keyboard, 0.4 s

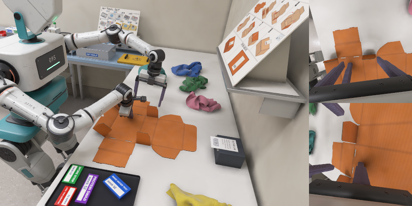R -78 678 937, 9 86 50, -15 50 -85, 0. L 6 591 968, -12 99 3, 98 13 -17, 128. Base. Camera 695, 4 53 85, 100 -8 0

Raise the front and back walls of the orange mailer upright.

L> d2 f30 j2
